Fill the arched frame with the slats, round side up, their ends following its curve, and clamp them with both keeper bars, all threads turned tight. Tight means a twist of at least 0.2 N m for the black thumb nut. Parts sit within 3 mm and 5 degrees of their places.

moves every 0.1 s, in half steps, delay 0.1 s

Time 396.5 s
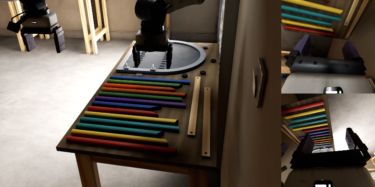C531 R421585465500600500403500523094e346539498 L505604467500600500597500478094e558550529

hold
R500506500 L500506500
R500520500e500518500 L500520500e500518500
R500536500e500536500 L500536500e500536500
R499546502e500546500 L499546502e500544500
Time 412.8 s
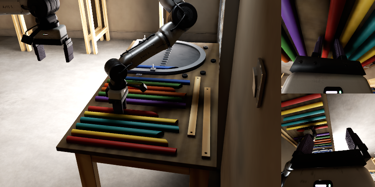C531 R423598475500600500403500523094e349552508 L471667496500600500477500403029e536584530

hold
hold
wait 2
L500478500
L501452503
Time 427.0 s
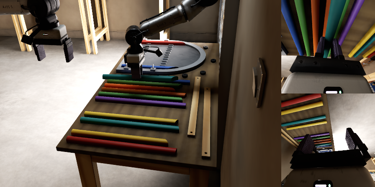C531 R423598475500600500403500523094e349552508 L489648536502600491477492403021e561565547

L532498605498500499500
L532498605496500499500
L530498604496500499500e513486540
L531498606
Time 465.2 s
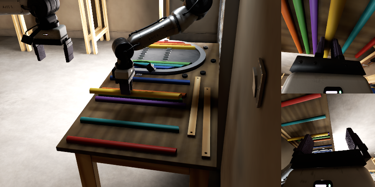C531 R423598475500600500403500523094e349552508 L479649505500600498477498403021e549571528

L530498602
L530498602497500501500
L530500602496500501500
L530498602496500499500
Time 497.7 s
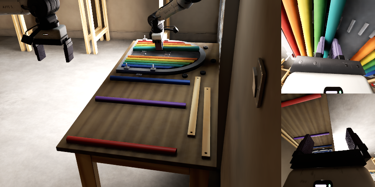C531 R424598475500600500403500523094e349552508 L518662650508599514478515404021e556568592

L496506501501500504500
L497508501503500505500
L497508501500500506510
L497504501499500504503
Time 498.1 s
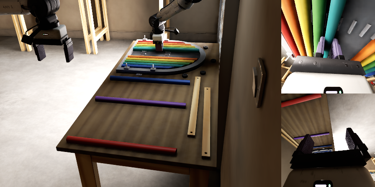C531 R424598475500600500403500523094e349552508 L518664650504599515478515404021e556569592

hold
hold
hold
hold
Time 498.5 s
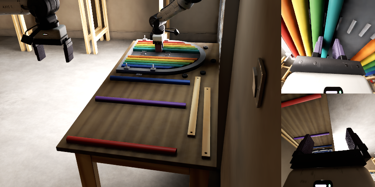C531 R423598475500600500403500523094e349552508 L517664649503599514478514404030e556569592

hold
hold
hold
hold
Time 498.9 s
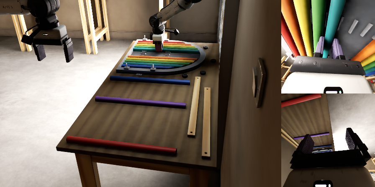C531 R423598475500600500403500523094e349552508 L517664650503599514478515404024e556569592

hold
hold
L501480498
L498456493
L494440479e527476473
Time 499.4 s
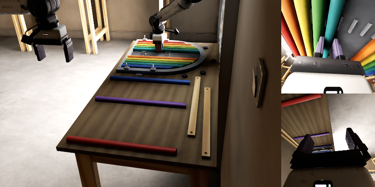C531 R423598475500600500403500523094e349552508 L517662650503599514478514404024e556568592

L488438458500500500506
L479460428
L473484407497500501500
L468498395
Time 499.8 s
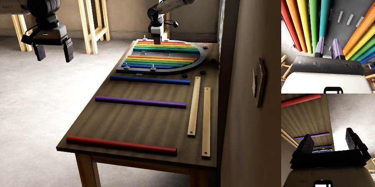C531 R424598475500600500403500523094e349552508 L515650641503599515478515404024e562563584

L468500395497500501500
L470502396
L470502398498500499500
L470500398496500501500
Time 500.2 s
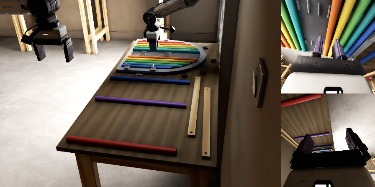C531 R423598475500600500403500523094e349552508 L508650618503599513478513403030e565562574

L470500398e499502449
L471500399e497504449
L470500398497500501500e496504453
L470500398
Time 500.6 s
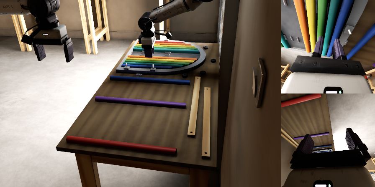C531 R423598475500600500403500523094e349552508 L502650595503599511478511403030e565562563

L470500398497500501500
L470500398496500501500
L470500398
L470500398
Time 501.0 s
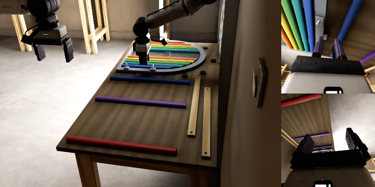C531 R423598475500600500403500523094e349552508 L496650573502600509477509403030e564563554

L470500398497500501500
L470500398
L470500398498500499500
L470500398498500499500
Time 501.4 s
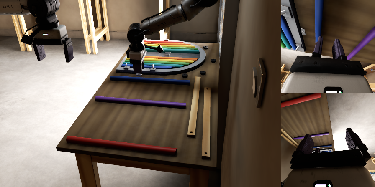C531 R423598475500600500403500523094e349552508 L489650550501600508477508403030e561565544

L470500398497500501500
L471500399497500501500
L471498399496500501500
L470498398
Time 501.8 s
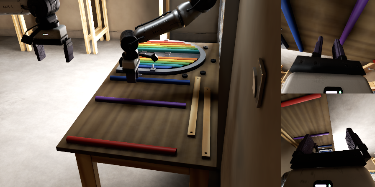C531 R423598475500600500403500523094e349552508 L483650528501600506477507403030e555568535

L470500398e463510451
L470500398498500499500e461510450
L470498398497500501500
L469498400497500501500
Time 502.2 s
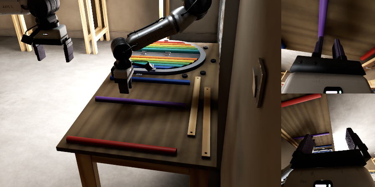C531 R423598475500600500403500523094e349552508 L476650505501600505477505403030e547571525

L470500398496500501500
L470500398
L471498399
L470498398498500499500
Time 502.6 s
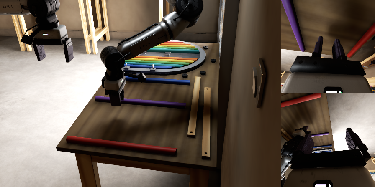C531 R423598475500600500403500523094e349552508 L470650482500600503477503403030e538573515

L470498398496500501500
L471500400
L473500405
L476498423497500501500
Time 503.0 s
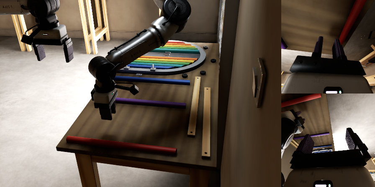C531 R423598475500600500403500523094e349552508 L463649460500600501477501403030e525574505

L483498446
L493500475498500499500
L498500493
hold
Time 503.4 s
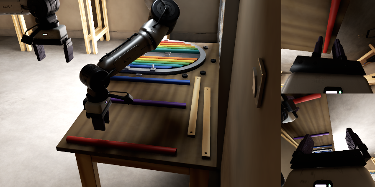C531 R423598475500600500403500523094e349552508 L460649448500600501477500403030e516574500

hold
L509518497
L518536491
L521546492
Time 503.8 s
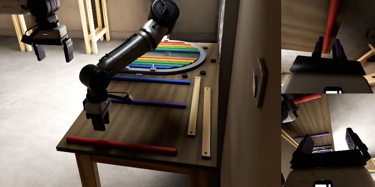C531 R423598475500600500403500523094e349552508 L460651447500600500477500403030e515574500

L519550492
L512548495
L504542499
L503532499
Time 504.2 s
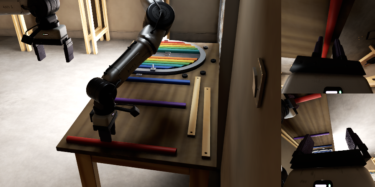C531 R424598475500600500403500523094e349552508 L464661446500600500477500403030e511577501

L501522498
L500512500
hold
L500502500
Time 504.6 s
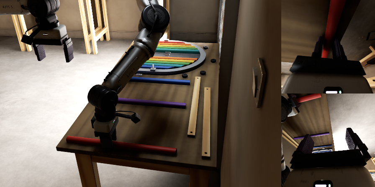C531 R423598475500600500403500523094e349552508 L464666445500600500477500403030e507579501

L500502500500500500470
hold
hold
hold
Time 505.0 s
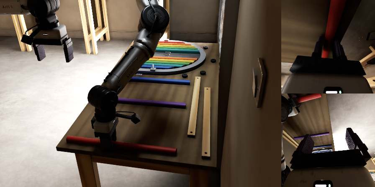C531 R423598475500600500403500523094e349552508 L464667446500600500477500403030e507579501

hold
hold
hold
hold
L500476500
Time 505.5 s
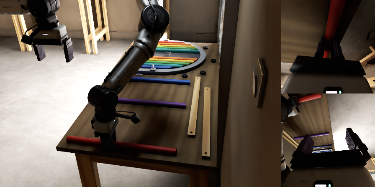C531 R423598475500600500403500523094e349552508 L464667446500600500477500403021e507579501

L501450503
L505426510e556472495
L509416526e569468501
L517440560500500500500e577478521
